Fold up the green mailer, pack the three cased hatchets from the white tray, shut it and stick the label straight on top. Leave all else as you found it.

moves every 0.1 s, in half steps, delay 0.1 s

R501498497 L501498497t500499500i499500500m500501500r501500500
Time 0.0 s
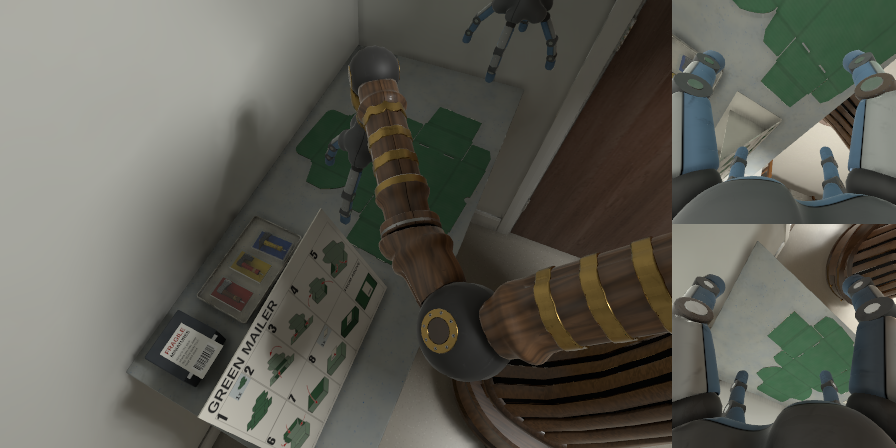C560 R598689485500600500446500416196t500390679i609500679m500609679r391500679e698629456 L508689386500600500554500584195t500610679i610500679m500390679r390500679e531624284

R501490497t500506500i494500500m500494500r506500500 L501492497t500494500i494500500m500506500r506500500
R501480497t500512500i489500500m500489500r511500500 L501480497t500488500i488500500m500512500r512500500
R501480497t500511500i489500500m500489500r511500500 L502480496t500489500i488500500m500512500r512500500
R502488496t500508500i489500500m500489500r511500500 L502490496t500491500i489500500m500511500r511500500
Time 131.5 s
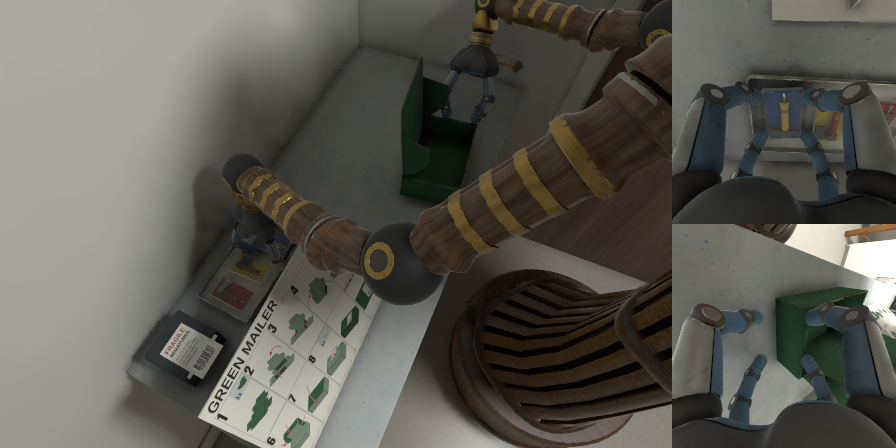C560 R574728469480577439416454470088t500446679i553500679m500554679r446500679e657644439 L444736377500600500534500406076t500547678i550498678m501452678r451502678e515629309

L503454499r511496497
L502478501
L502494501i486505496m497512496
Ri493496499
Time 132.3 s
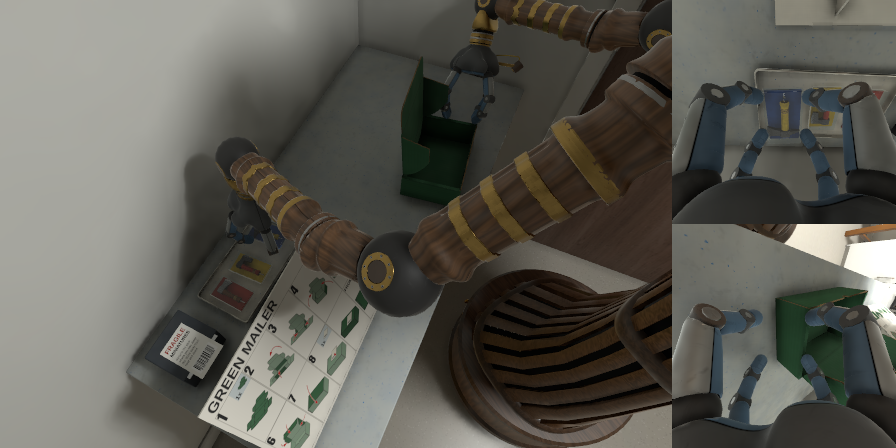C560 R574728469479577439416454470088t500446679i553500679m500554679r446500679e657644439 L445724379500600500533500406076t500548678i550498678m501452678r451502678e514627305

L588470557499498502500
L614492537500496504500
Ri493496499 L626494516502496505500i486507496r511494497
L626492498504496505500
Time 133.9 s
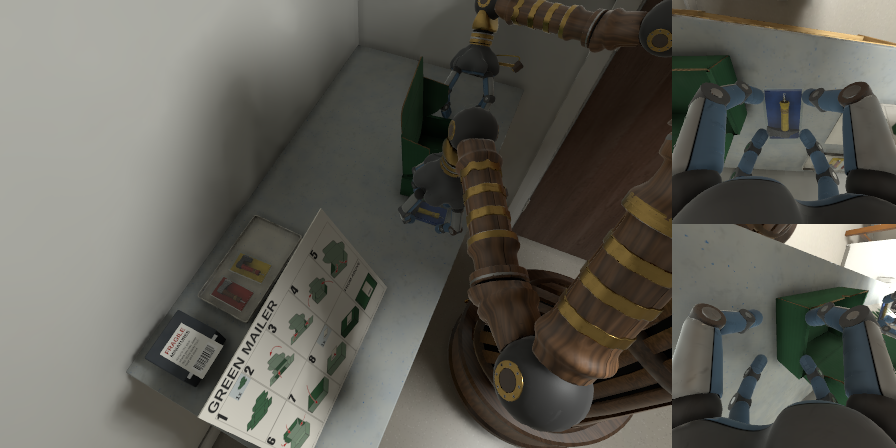C560 R574728469479577439416454470088t500446679i554500679m498554679r446500679e657644440 L548714383485599505542511410077t500548678i550499678m502452678r451501678e557644277

Rm493497500 L590498581499498502500e530558591
L568496601499498502500e540564611
Rm493497500 L549494615e551560621
Rm493497500 L525496618499500497500e560552621
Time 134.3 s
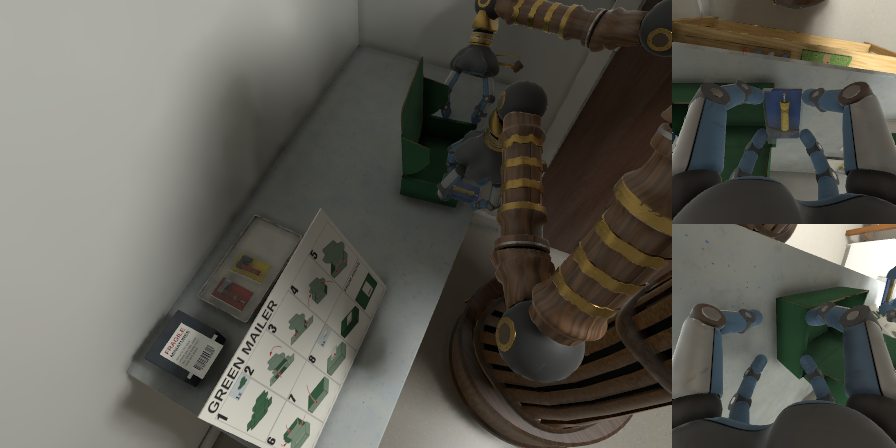C560 R574728470479577439416454470088t500446679i554500679m499554679r446500679e657644440 L564714399483598505543512411077t500548678i550499678m501451678r451501678e563654293

Rm493497500 L501500612499500493500e568544619
L479502598498500487500e571532612
Rm494496500 L461504581495500484500m492512497r511492497e573522608
L455512567496500482500e567512602
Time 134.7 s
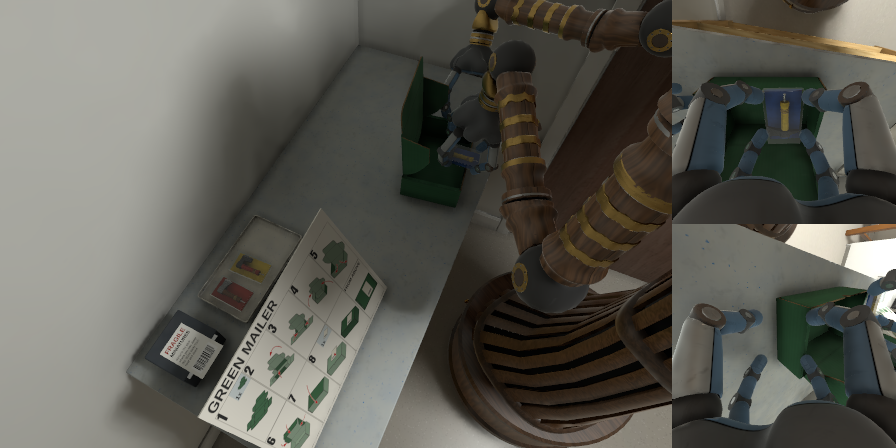C560 R574728470479577439416454470088t500446679i554500679m499554679r446500679e657644439 L565714424489599503544507411077t500548678i550499678m501451678r451501678e577664320

Ri492495499 L464532546498500487500e549506574
L474552527499500493500
L481566510
L487570500
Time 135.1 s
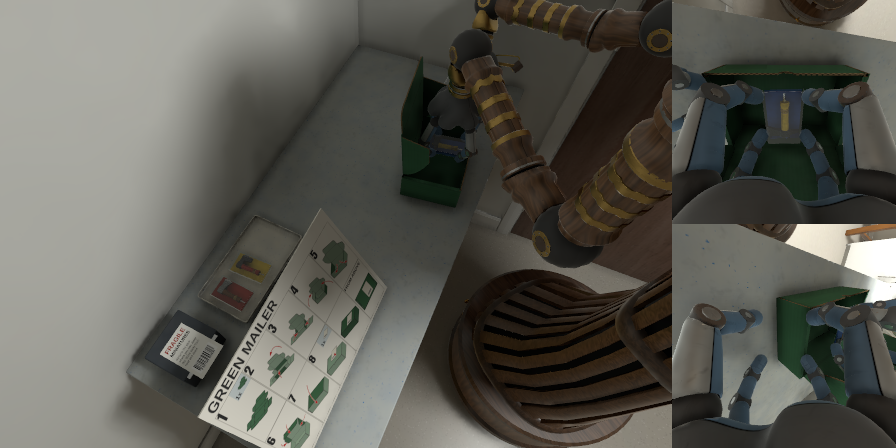C560 R574728470479577439416454471088t500446679i555500679m499554679r446500679e657645439 L559721435501600499544499410077t500548678i550499678m501451678r451501678e589666337

Rm494496500 L490564497
L492554498t501491497m491512496
L496542498
Ri491495499 L499530497t501494499i490504498m496508498r508496498
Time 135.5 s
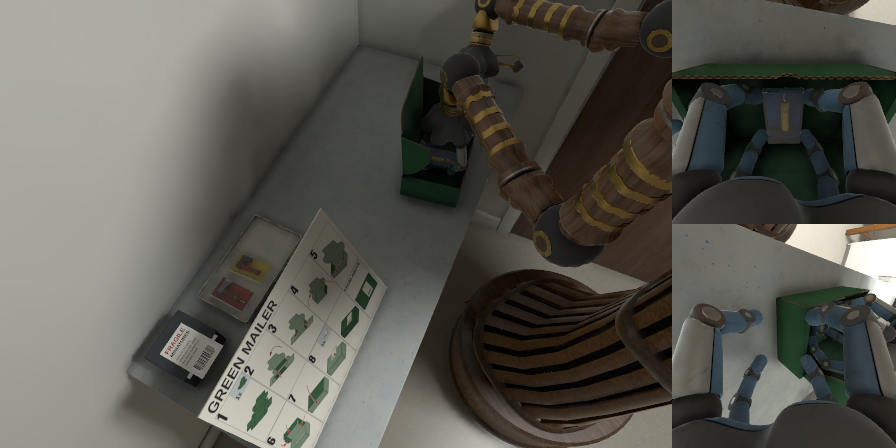C560 R574728470479577439416454471088t500446679i555500679m499554679r446500679e657645439 L556735436501600500544499410077t500548678i550499678m501451678r451501678e589666337

Rm495496500 L501514498t500498499i497502499m498502499r503498499
Lt500501500i501500500m500499500r499500500
Lt500501500i501501500m500499500
L501500498t500502500i502501500m500498500r498499500
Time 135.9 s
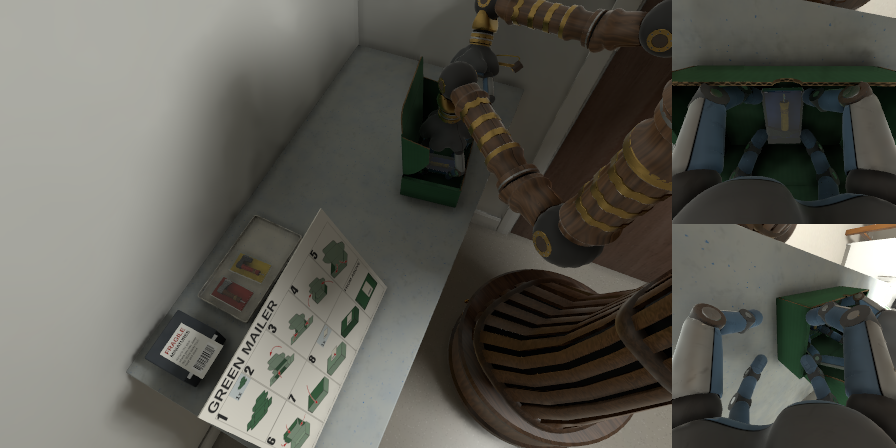C560 R574728470479577439416454471088t500446679i555500679m500554679r446500679e657645439 L556739436500600500544500410079t500548678i552497678m502450678r450502678e589666336

Lt500503500i502501500m499498500r497499500
Ri490495499 Lt500505500i504502500m499496500r495499500
Lt500505500i504501500
Li502501500r499500500
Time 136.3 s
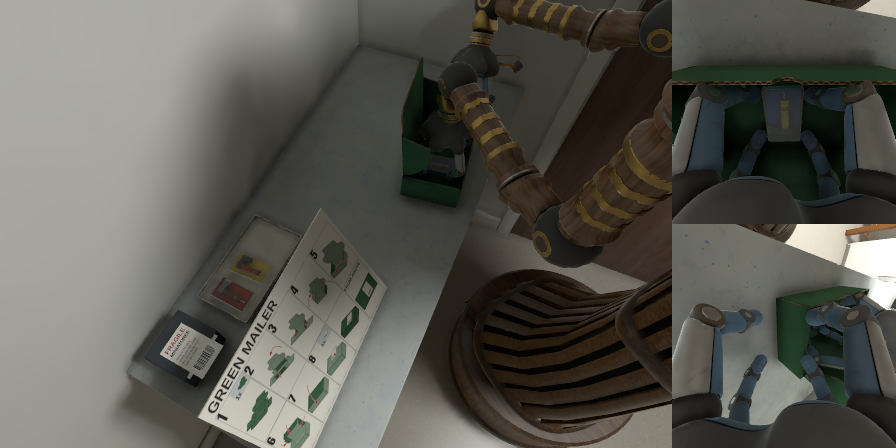C560 R574728470480577439416454471089t500446679i554500679m499554679r446500679e657644439 L556739436500600500544500410088t500553679i556499679m501446678r445501678e588666336

Rm495495499 Lt500503500i499500500
hold
Ri490495499
Rm496495499 Lt500501499
Lt500500499
hold
Ri490495499m496494500 L501492498
L501466498
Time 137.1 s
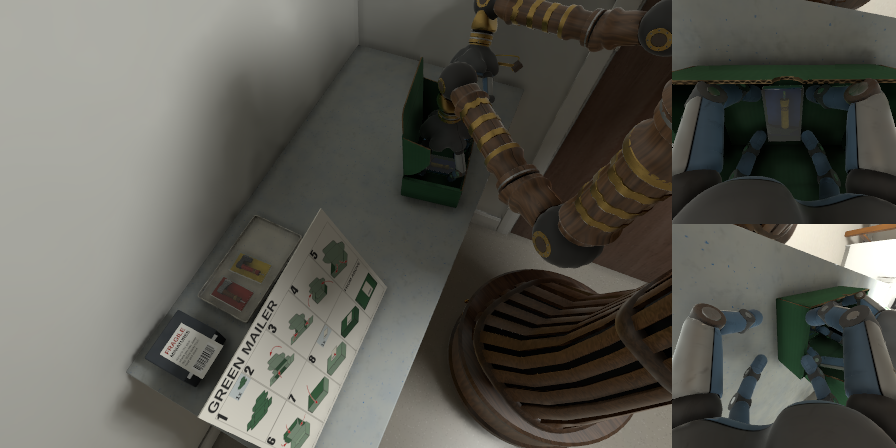C560 R574728469480577439416455470089t500446679i554500679m500555679r446500679e657644440 L556739435500600500544500410089t500555678i555499678m501446678r446501678e588666336

L501436498t500500501
L503408499m499499500r499499500
Rm496493499 L507402492501500503500t500501500i501501500m499498500r498499500
L523428469501500510500t500501500
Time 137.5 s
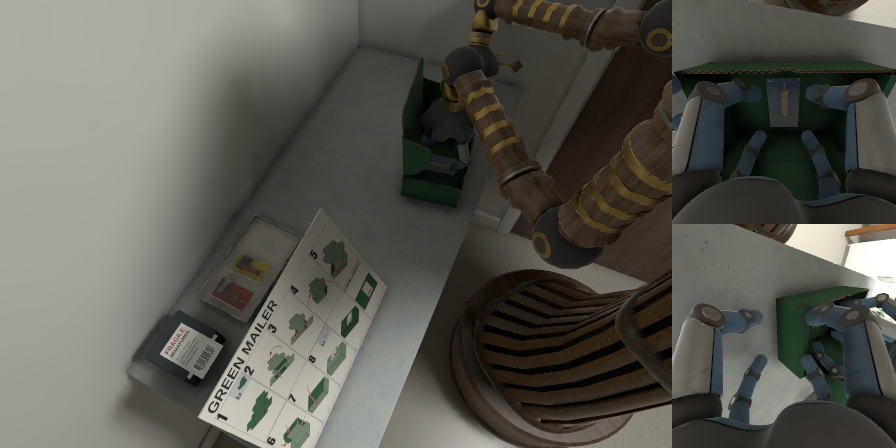C560 R574728470480577439416455471089t500446679i554500679m500555679r446500679e657644439 L557726435500600501544501410090t500555678i555499678m501445678r446501678e588666336

L540458447503500515500
L544476431505500516500r499500501e446490407
L540486417505500516500i501500500
Rm497493499 L533492406504500514500
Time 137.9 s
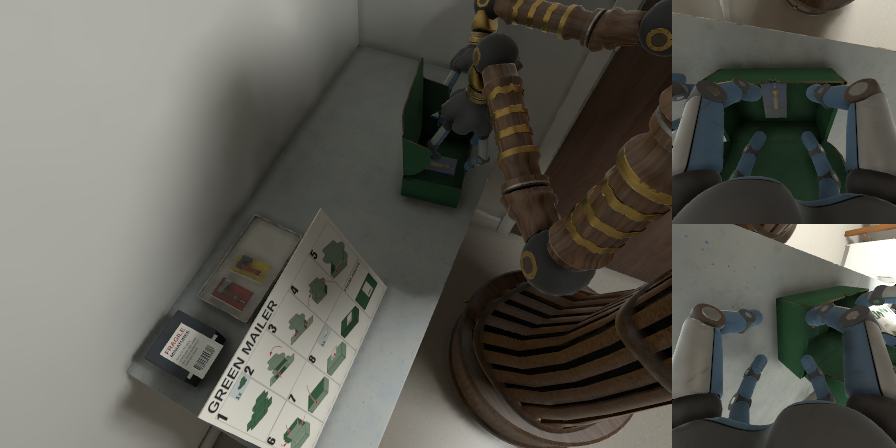C560 R574728470480577439416455471089t500446679i554500679m500555679r446500679e657644439 L563714426490599504544508411092t500556678i555500679m500444678r444500678e579664321

L512496395
Rm497492499 L484502387e443454387
L460504385e447446385
Ri490495498 L443504392497502496500e459442391
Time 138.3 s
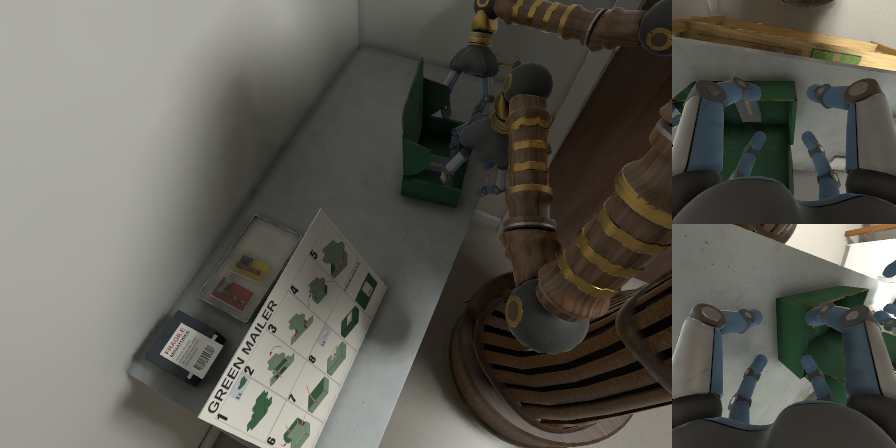C560 R574728469480577439416455471089t500446679i554500679m500555679r446500679e656644440 L565713400483598506543513411092t500556678i556500679m500444678r443500679e563653290

L422504408497504494500e472446410
L406502431497506494500e477456433
L392504455496506495500e477470463
L383504477497504496500e476484489
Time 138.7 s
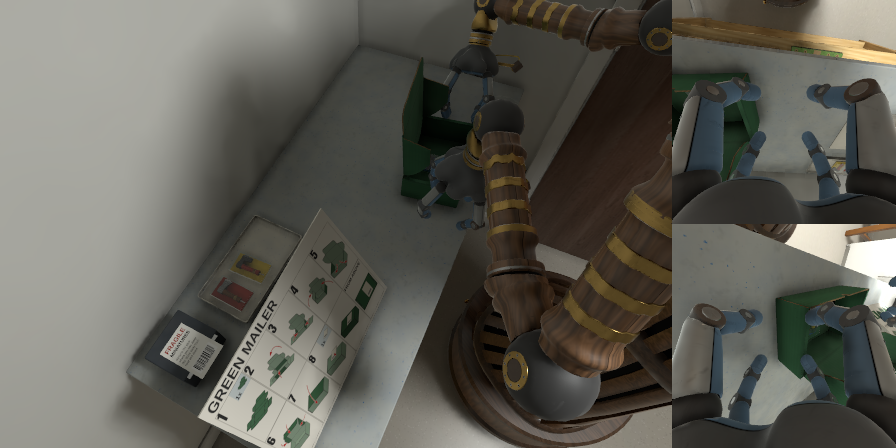C560 R574728469480577439416455471088t500446679i554499679m499554679r446500679e657644440 L549714383487599505541510409092t500556678i556500679m500444678r443500679e559645276

Rm498492499 L379504496497504496500e473496513
L381504506497504496500e469504528
L382504516497504496500e462506541
L381504522499504497500e457506550
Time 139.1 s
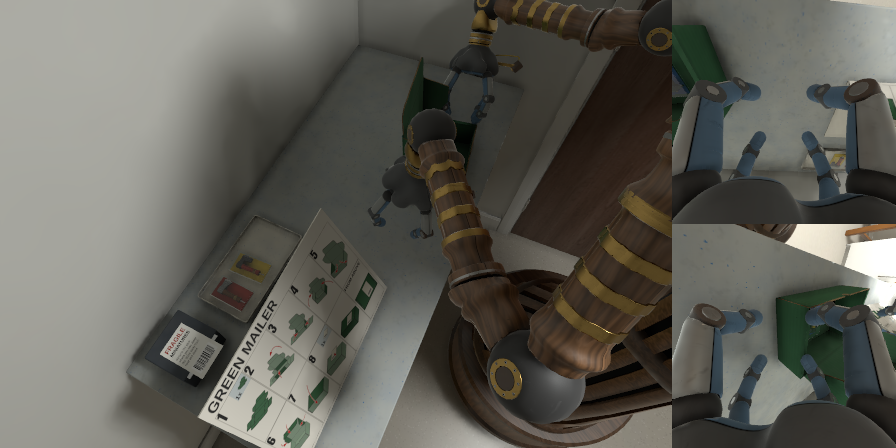C560 R574728469480577439416455471088t500446679i554499679m500554679r446500679e657644440 L519715381492600503538506408092t500556678i556500679m500444678r443500679e551643280

Rm497492498 L383504527498504499500e450502555
L385506528498504499500e442496557
Ri489496498 L385506528498504499500e435488558
Ri489496499 L383504527500504500500e430478558
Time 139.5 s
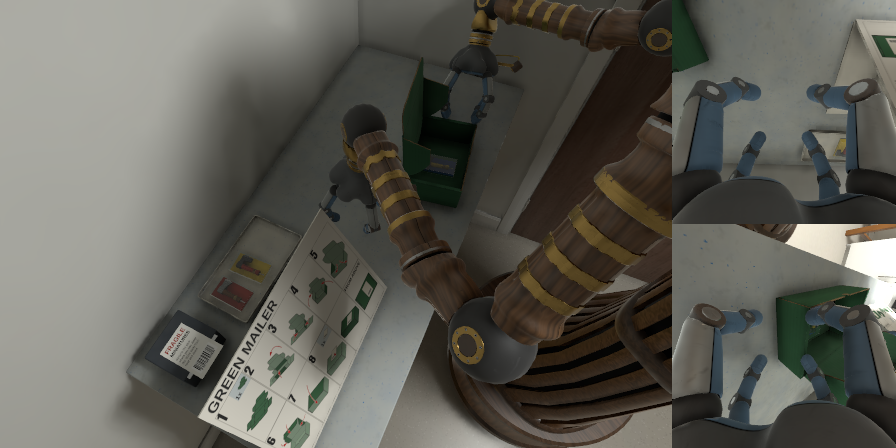C560 R574728469480577439416455471088t500446679i554499679m500554679r446500679e657644440 L496716386495600502535504407092t500556678i556500679m500444678r443500679e541643289

L381504522500504500500
Ri488497499 L380504512498504499500
L382504500499504497500
L383502484498504499500
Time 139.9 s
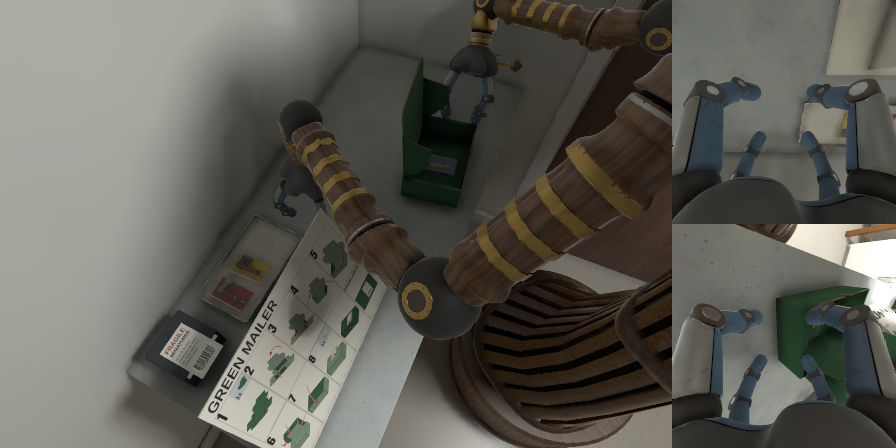C560 R574728469480577439416455470088t500446679i554499679m500554678r446500679e657644440 L470718391499600500532501405092t500556678i556500679m500444678r443500679e525636302

Rm497492499 L388500462499504502500
L398496440e469474511
L414496419501500503500e487484495
Ri488497498 L431506410e490486485
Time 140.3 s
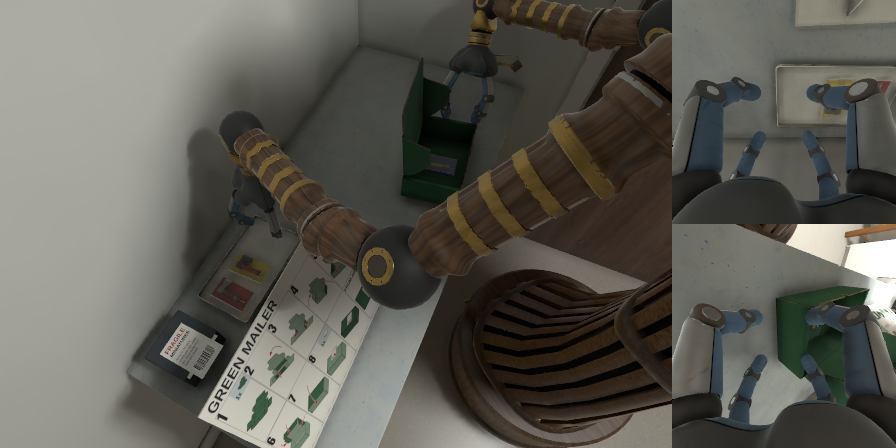C560 R574728470481577439416455470088t500446679i554500679m500554679r446500679e657644440 L445718383501600500530500405093t500556678i556500679m500444678r443500679e514628307

Ri488497498 L447526410e494490485
Rm498491499 L465538422e499498493
L484526455
L498508487
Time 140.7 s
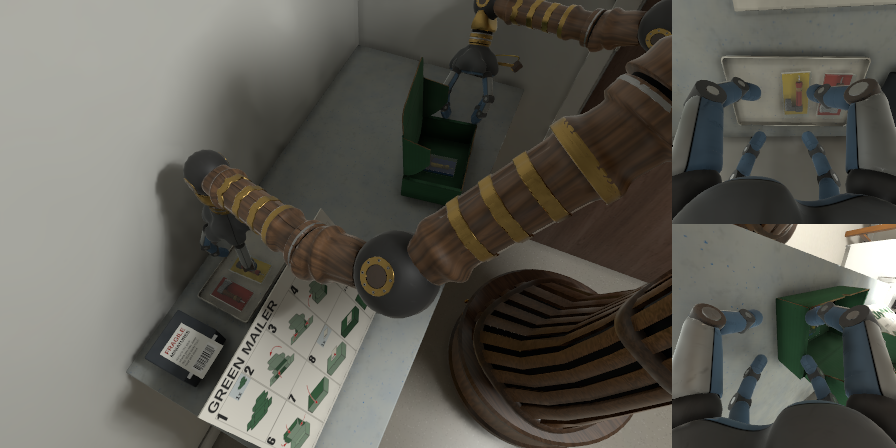C560 R574728469480577439416455470089t500446679i554500679m499554679r446500679e657644440 L433723365501600501530500405093t500556678i556500679m500444678r443500679e513626304

hold
hold
Ri488497498
L503500499
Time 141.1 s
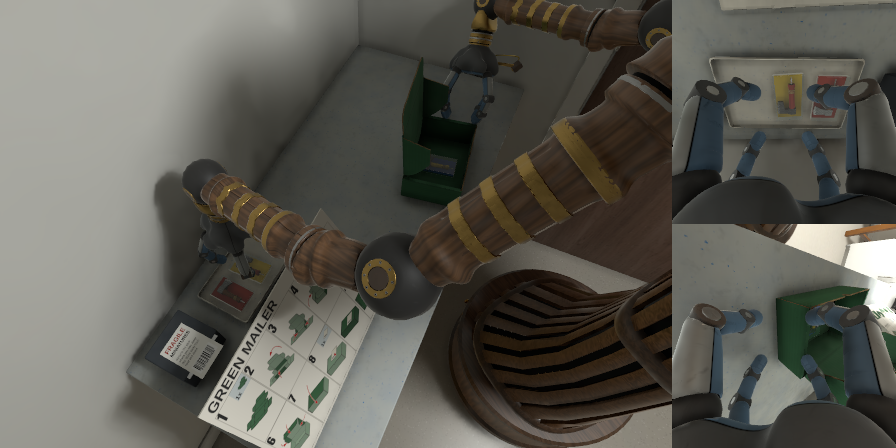C560 R574728469480577439416455471089t500446679i554500679m500554679r446500679e657644440 L432724363500600500530500405093t500556678i556500679m500444678r443500679e514626303

Rm498490499 L502516496500498500500
L501540494500494500500
L501550494500492500500
Ri488498498 L503546495500494500500
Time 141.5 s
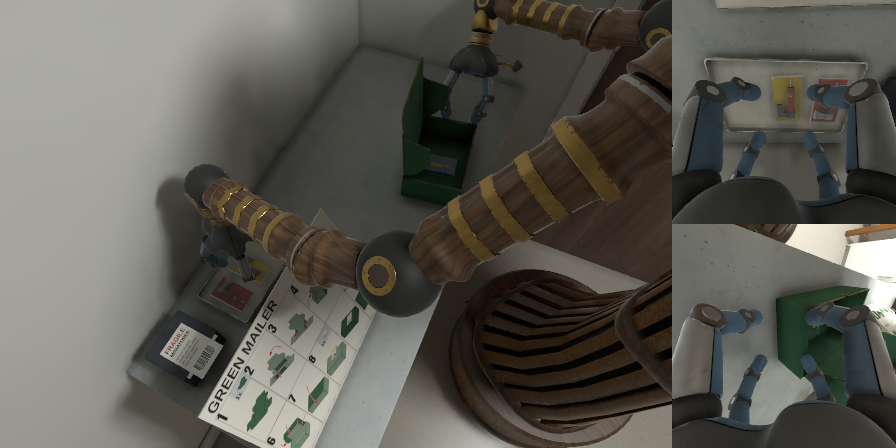C560 R574728469480577439416455471088t500446679i554500679m500554679r446500679e657644440 L432729362500600500532500405093t500556678i556500679m500444678r443500679e514627305

L504538497
Ri487498498 L503532499499498502500
L502520501
L502508501
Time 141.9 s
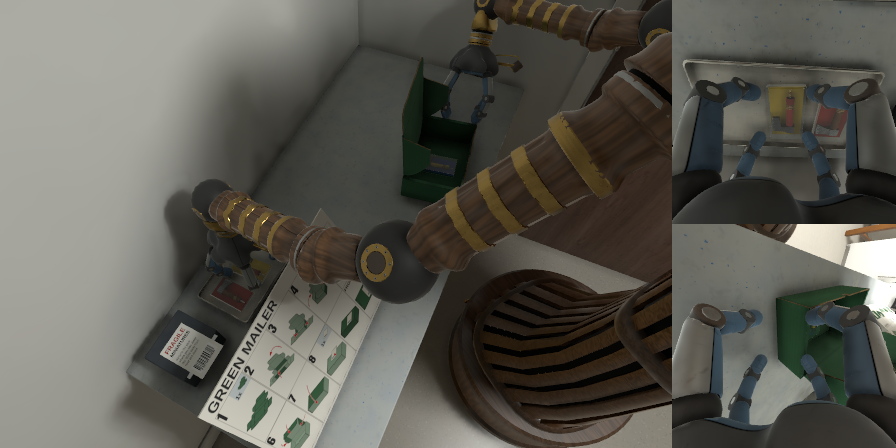C560 R574728470480577439416455471088t500446679i554500679m500554679r446500679e657644439 L432739362500600500535500406093t500556678i556500679m500444678r443500679e514628311

hold
Rm498490498 Lr501500499
Lt500496500i496500500m500504500r505500499
Lr505500500
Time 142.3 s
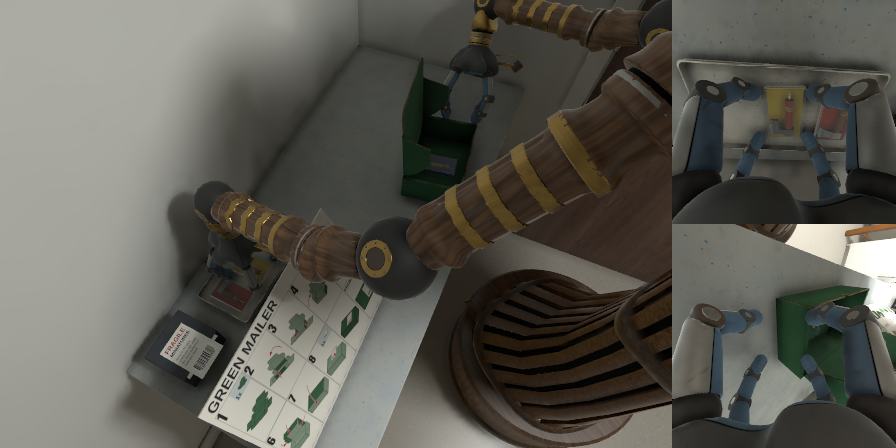C560 R574728470480577439416455471088t500446679i554500679m500554679r446500679e657644440 L432739362500600500535500406091t500555678i556500679m500444678r445500678e514628311

Lt500496500i496500500m500504500
Lt500496500i496500500m500504500r504500500
Lt500496500i496500500m500504500r505500500
Lt500500501i499500500m500501500r501500500
Lt500497499i494501498m499506498r507500498
Ri486498497m499490498 L503498499t500492498i488501497m499512497r512500497
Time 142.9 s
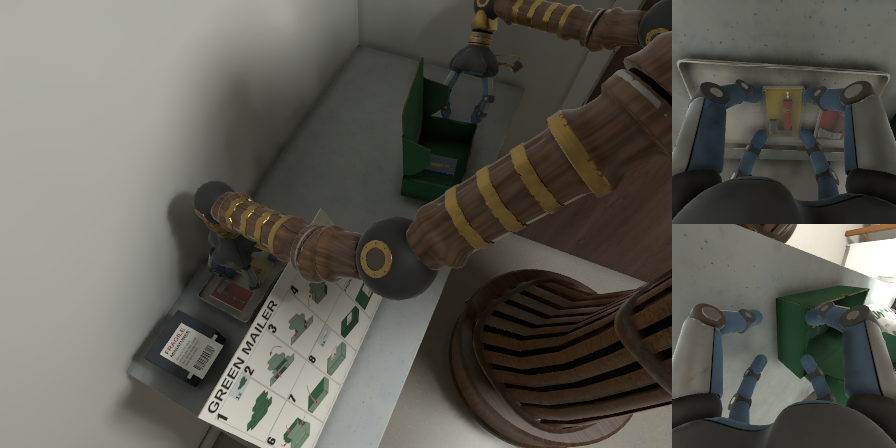C560 R574728470480577439416455471088t500446679i554500679m500554679r446500679e657644440 L432739362500600500535500406084t500551679i552499679m501448679r449500679e514628311

Lt500490497i485501496m499514496r515499496
hold
Ri486499497 L503482499t500491497
L503458499
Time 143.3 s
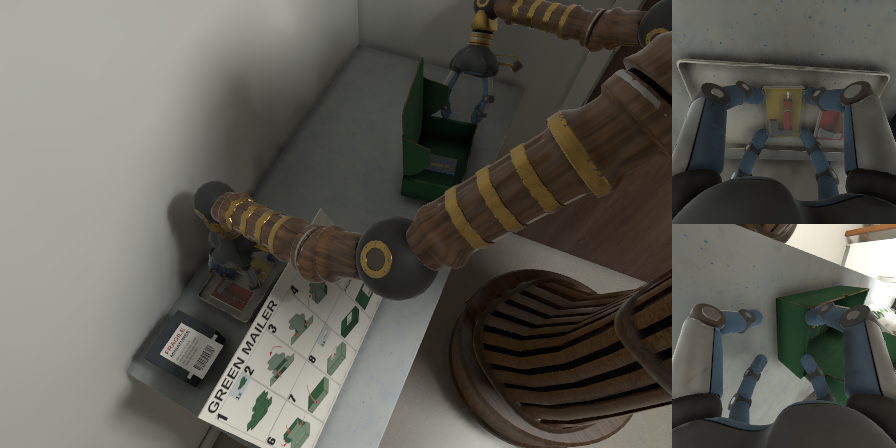C560 R574728469480577439416455471088t500446679i554500679m500554679r446500679e657644439 L432739362500600500535500406079t500549678i550499678m501450678r452501678e514628310

L501442498i488503496r512497496
Rm499490497 L503440499
L502456501
L502480501
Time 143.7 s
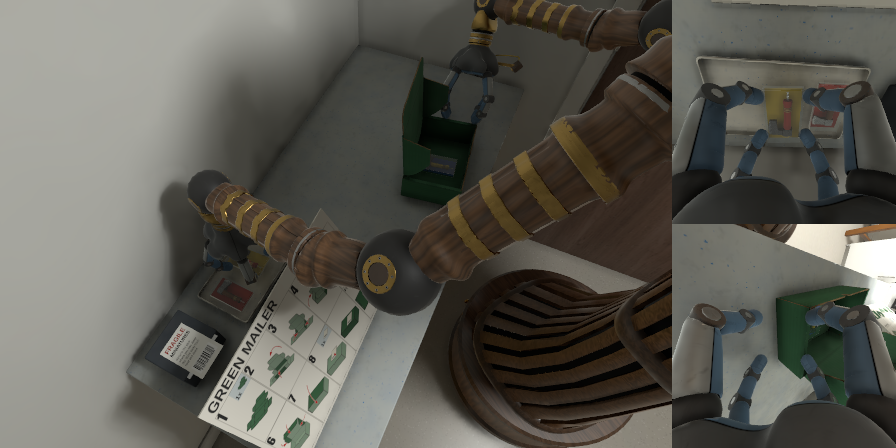C560 R574728469480577439416455471088t500446679i554500679m500554678r446500679e657644439 L432727362499600500535500406079t500549678i550499678m502450678r452501678e514626304

hold
Rm498491499 L502498501i488504497m497512497
hold
L513476523
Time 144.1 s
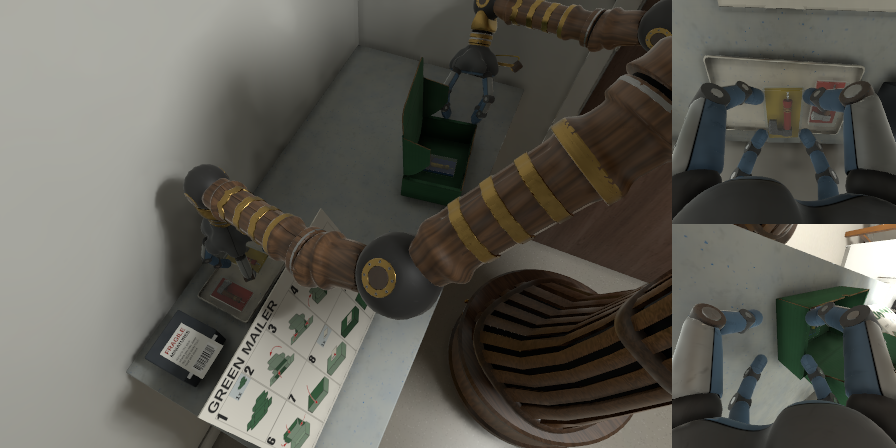C560 R574728469480577439416455470087t500446679i554500678m501553678r446500679e657644440 L432726362500600500535500406079t500549678i550499678m502450678r452501678e514626304

Ri486498498 L527444560i487505497r511496497e497500510
L546446587
L567474595
L587496588
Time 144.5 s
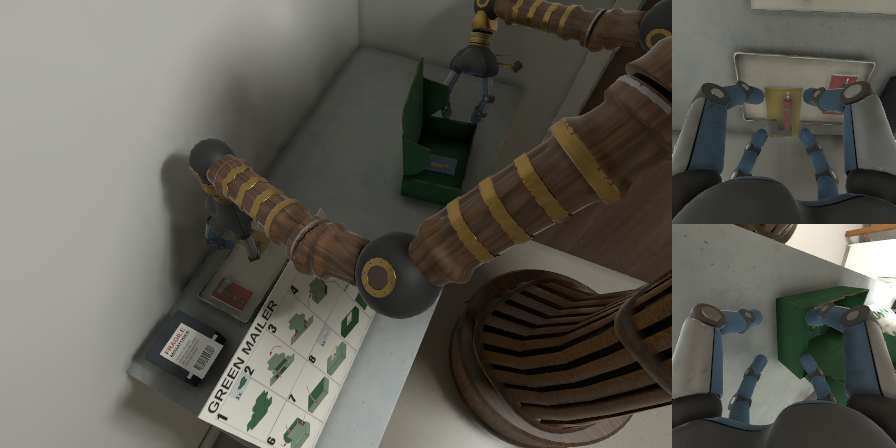C560 R574728469480577439416455470087t500446679i554500679m501553678r446500679e657644440 L437718373499600500535500406079t500549678i550499678m502450678r452501678e514627305

Rm497491499 L602500571502500501500
L616500547504498502500e552548487
L623496526503496504500e566552474
Rm496492500 L628494508503496504500i487506496m496512496r511495496
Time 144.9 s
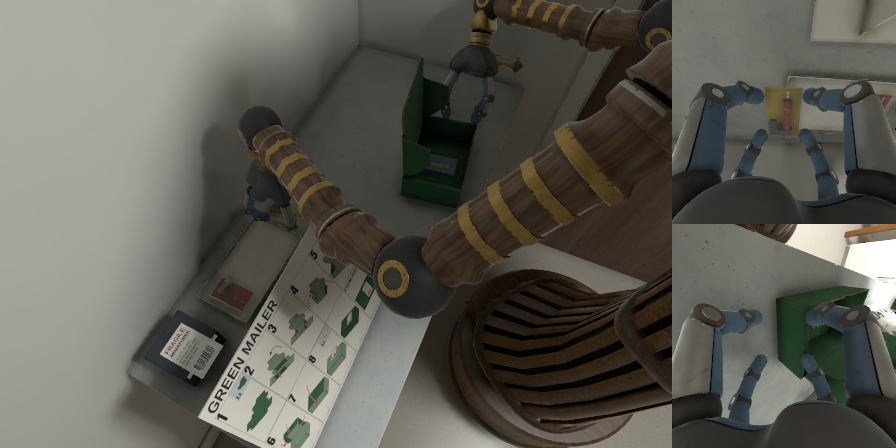C560 R574728470480577439416455470087t500446679i554500679m501553678r446500679e657644439 L458718389498600501536501407079t500549678i550499678m502450678r452501678e521634305

L628494494503498504500
L628496483501498503500
L626496477501496503500
Rm496493499 L623496474501496503500
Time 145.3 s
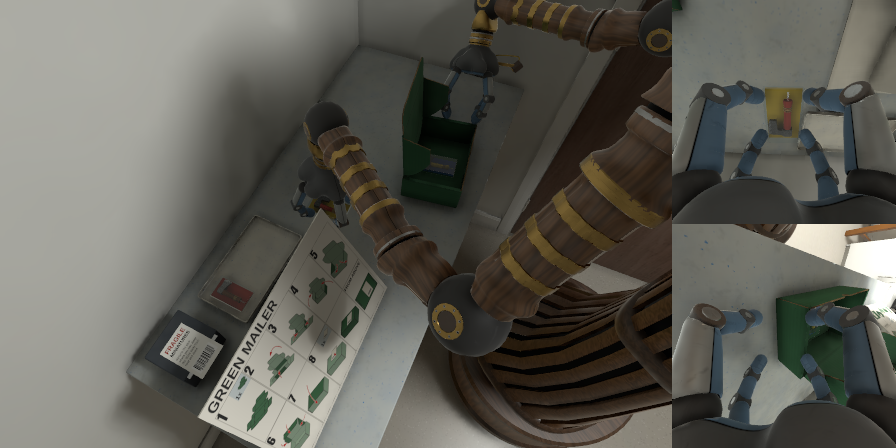C560 R574728469480577439416454471087t500446679i554500679m501553679r446500679e657644439 L489716388493600503538505408079t500549678i550499678m502451678r452501678e545646292

L624496472e558504447
L625496470500498500500m495512497r511495497e546494445
L624496472499496502500e540492447
L627498480499496502500e535492457
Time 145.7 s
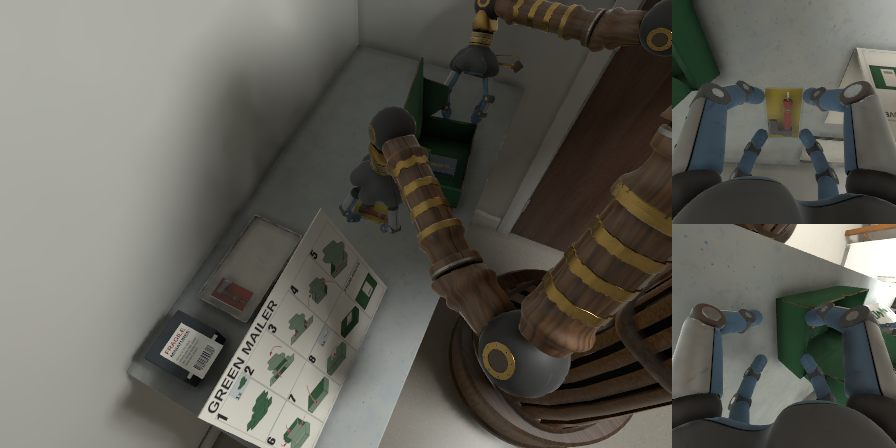C560 R574728469480577439416454471087t500446679i554500679m500553679r446500679e657644440 L513715383490599504540508409079t500549678i550499678m502451678r452501678e554646282

Rm496494499 L628498485499498502500e529492468
L628498499501498503500e525500484
L626498516501498503500e519512506
L617498541501496503500e518528539
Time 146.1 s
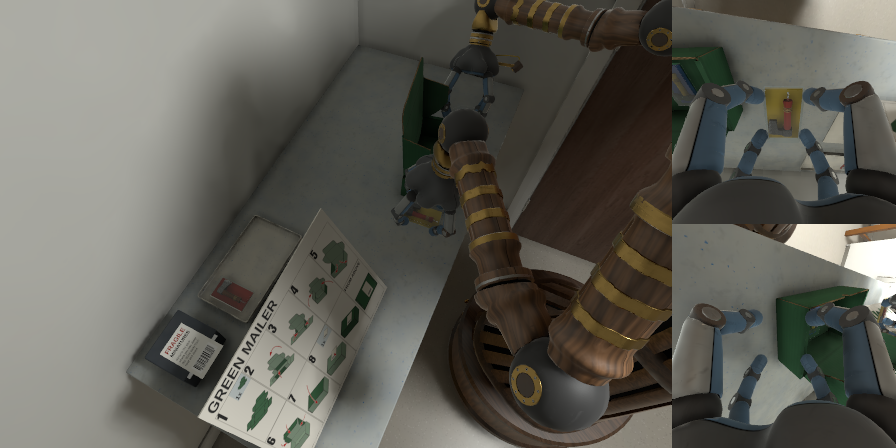C560 R574728469480577439416454471087t500446679i554500679m500553679r446500679e657644440 L540714381486599505542510410079t500549678i550499678m501450678r452501678e561644274

Ri487497498m496494499 L603496567501496503500e521544570
L581496589i487507496m494512497r511494497e529556598
L561496606500500500500e537558616
L542496616e546554625
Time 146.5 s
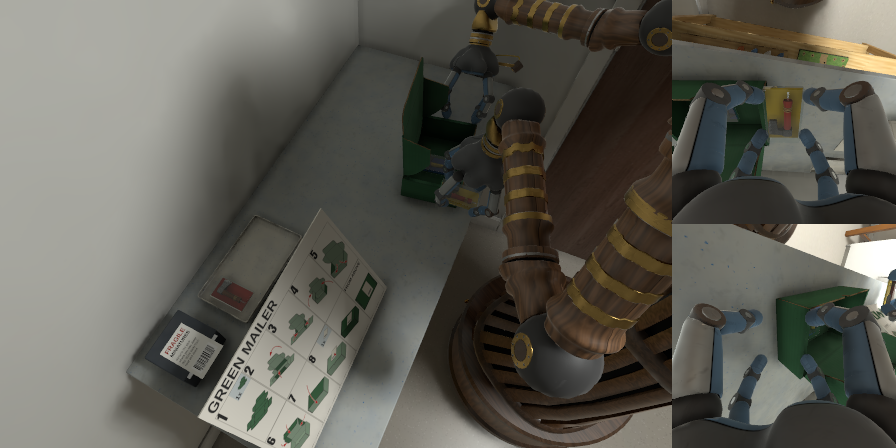C560 R574728469480577439416455470087t500446679i553500679m500553679r446500679e657644440 L562714395483598505544512411079t500549678i550499678m501450678r452501678e566653288

Ri487497497 L524496620499500497500e556548628
Rm495495499 L497498610498500492500
L468504592497500485500
L453512574494500481500
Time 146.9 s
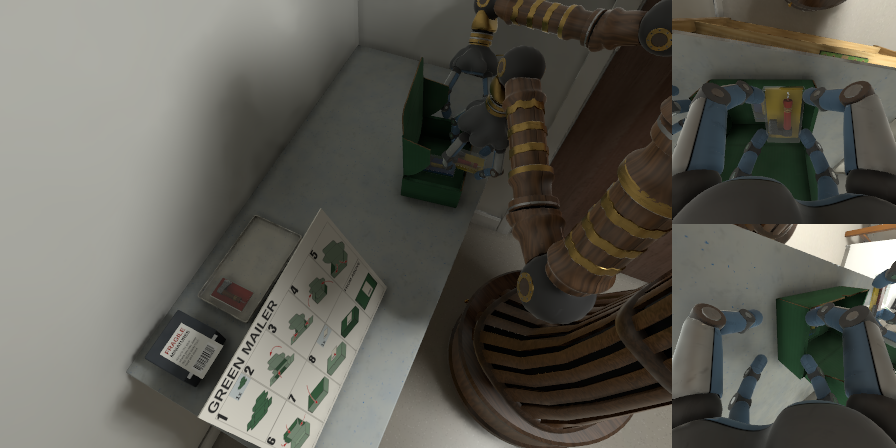C560 R574728469480577439416455470088t500446679i553501679m500553679r446500679e657644439 L566713423488599503545508411079t500549678i550499678m501450678r452501678e582665321

Ri488496498 L451522562494500481500
L460538544498500487500
L476558519
L487566502
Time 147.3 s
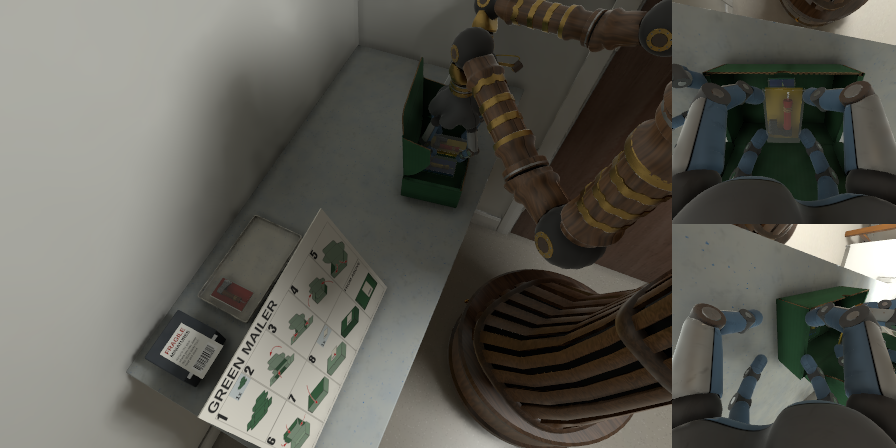C560 R574728470480577439416455470088t500446679i553501679m500554678r446500679e657644439 L558719434501600499545499411079t500549678i550499678m501450678r452500678e590666337

L491560495
L495548497i487508496m493512497r511493497
L498538499
Ri488495498 L501524498t500496499i493504499m497506499r506497499
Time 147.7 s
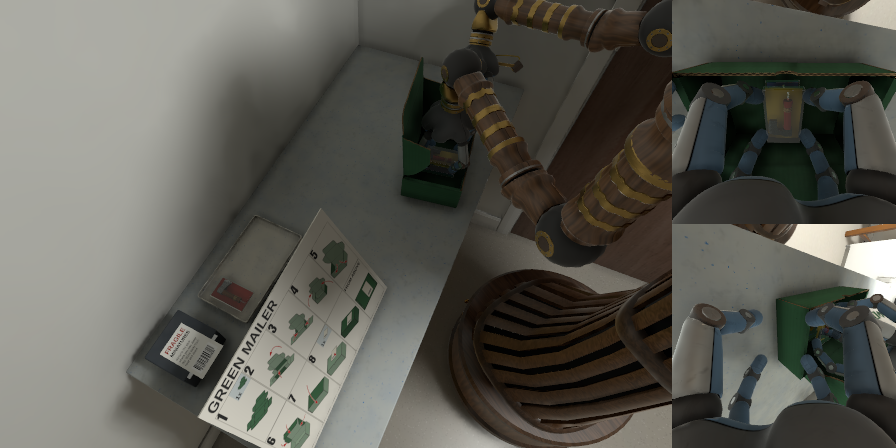C560 R574728469480577439416455470088t500446679i553501679m500554678r446500679e657644439 L557731435500600500545500411079t500549678i550499678m501450678r452500678e590666337

Rm495495500 L501510498t500499500i500499500m501500500r501500500
Lt500501500i501500500m500499500r499500500
Lt500502500i501501500m500498500r498500500
Ri489495498 Lt500502500i502501500m499498500r498499500
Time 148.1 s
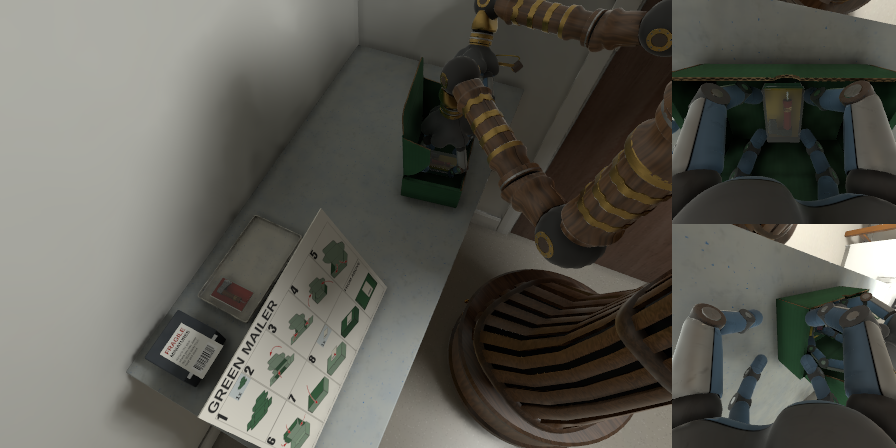C560 R574728469480577439416455470088t500446679i553500679m500553679r446500679e657644439 L557735435500600500545500411082t500550679i551498679m502449679r451501679e589666336

Lt500503500i503501500m499497500r497499500
Lt500503500i503501500r497499500
Lr497500500
Lm499499500r497500500
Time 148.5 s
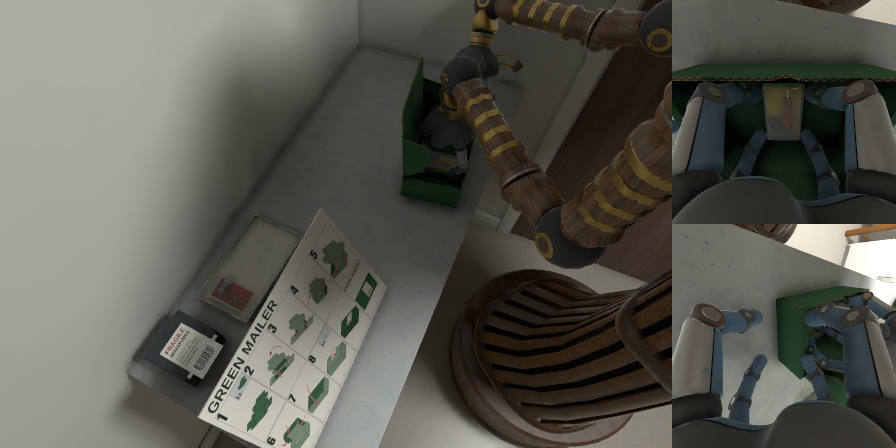C560 R574728469480577439416455471088t500446679i553501679m500554679r446500679e657644439 L557735435500600500545500411088t500554679i554499679m501446679r447500679e589666336

Ri489494498 Lt500501500m499499500
Rm495496500 Li501500500m499499500
Lt500501500
Lr499500500
Ri490494499
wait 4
L499500497
hold
Ri490493498
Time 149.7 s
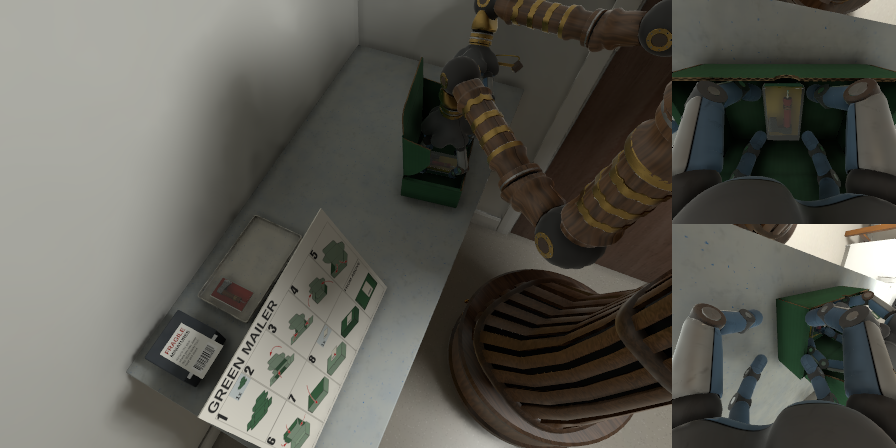C560 R574728469480577439416455471088t500446679i553501679m500554679r446500679e657644439 L556735435500600500545500411091t500556679i556500679m500445679r444500679e589666336

hold
hold
Ri491493499 L500468500
L503434499t500501500i501500500m500499500
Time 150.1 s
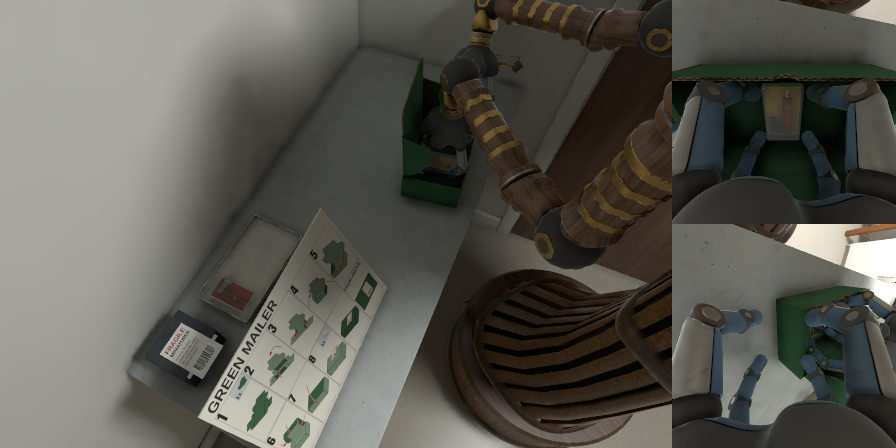C560 R574728469480577439416455471088t500446679i553500679m500554679r446500679e657644439 L556734435500600500545500411091t500556679i556500679m500445679r444500679e589666336

L508414493501500503500
Rm495496500 L518412480502500505500
L533436456502500513500
Ri491492499 L549468435504500518500
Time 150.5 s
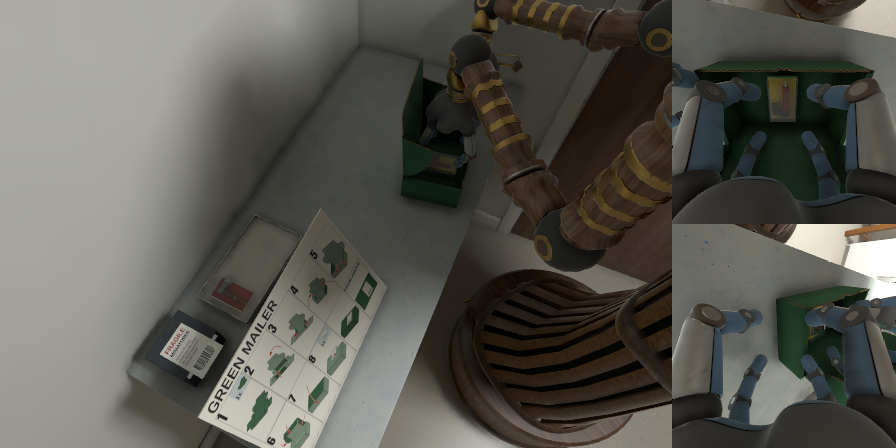C560 R574728470480577439416455471088t500446679i553501679m500554679r446500679e657644439 L558718433498600501545502411093t500556679i556500679m500444679r444500679e588666334

L549488418506500519500
L535496398504500514500
Ri492492499 L513500384502500508500
L488506380
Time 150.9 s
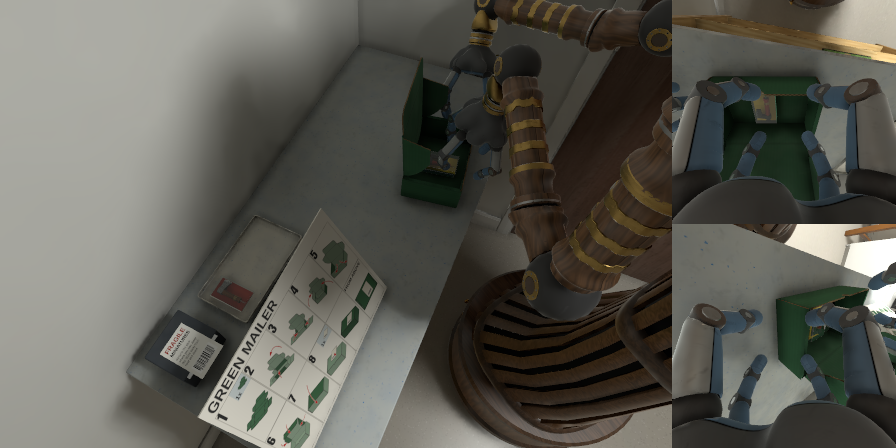C560 R574728469480577439416455471088t500446679i553500679m500554679r446500679e657644439 L567713416484599505544512411093t500556679i556500679m500444679r444500679e577663310

L465508383e457448381
L443508392497502496500e463446391
L423508408497504494500e460446410
L400508432497506494500e460456440
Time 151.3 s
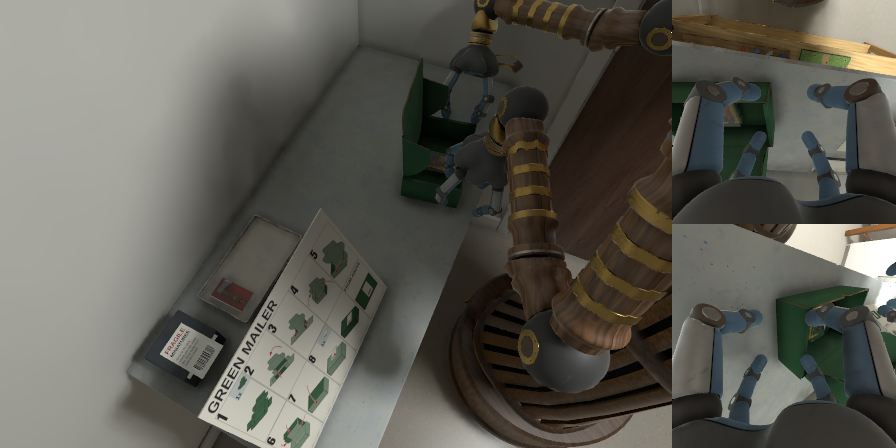C560 R574728469480577439416455471088t500446679i553500679m500553679r446500679e657644440 L560715391483598506544513411093t500556679i556500679m500444679r444500679e568651283

Ri493492499 L388506460497506494500e469472469
Rm494497500 L380504483497506496500e476490498
L378504498497506496500e473500520
L379504509497504496500e468508537
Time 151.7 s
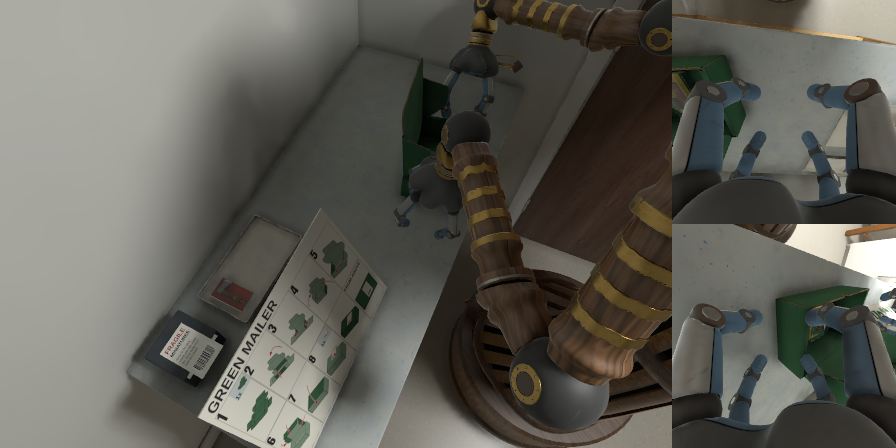C560 R574728469480577439416455471088t500446679i553500679m500553679r446500679e657644440 L536716381488599504540509409093t500557679i556500679m500444679r444500679e560645275

Ri493492499 L379502518499504497500e464512549
L381502526498504499500e458512557
L380502528498504499500e449506561
Rm494498500 L382502529498504499500e442498562
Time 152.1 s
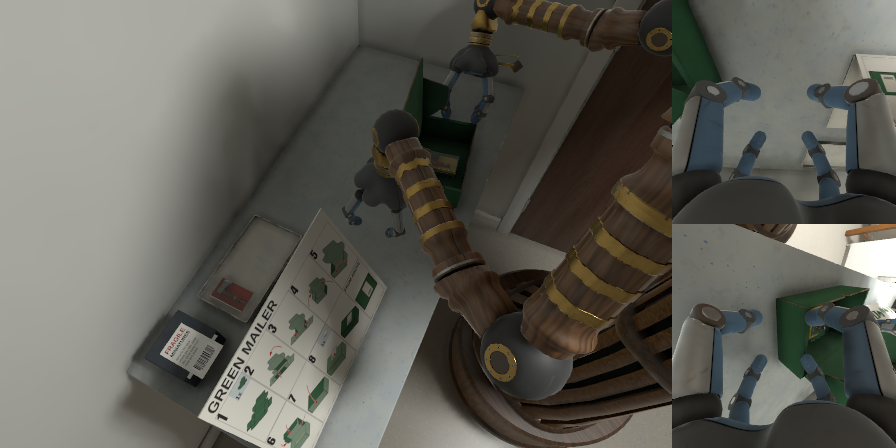C560 R574728469480577439416455471087t500446679i553500679m500553679r446500679e657644440 L509717384493600503537505407093t500557679i556500679m500444679r444500679e552647285

L381502526498504499500e432488559
Ri493492499 L380502524500506500500e423476554
L379500518500506500500
L379500509498504499500
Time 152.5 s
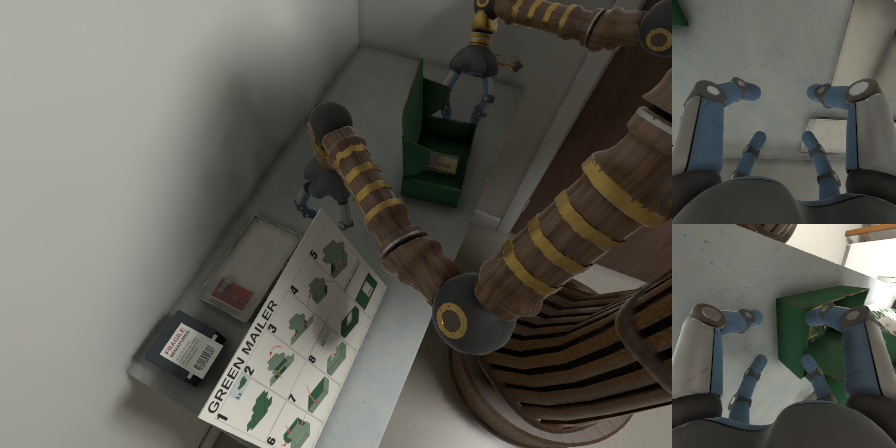C560 R574728469480577439416455471088t500446679i554500679m500553679r446500679e657644439 L482718390496600502534503406093t500557679i556500679m500444679r444500679e537644298

L379500496498504499500
L381498476498506499500
Ri493492499m493499500 L387496457500504500500
L396496437500504500500
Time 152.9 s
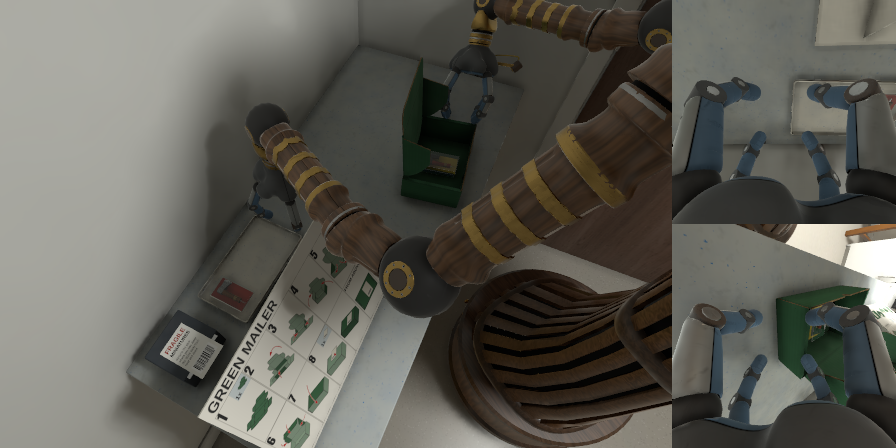C560 R574728469480577439416455471087t500446679i554500679m501553679r446500679e657644439 L455718389500600500530500405093t500557679i556500679m500444679r444500679e520633307

L408496418
L423496403e487480486
L435500397e499492481
L448508394e498492478
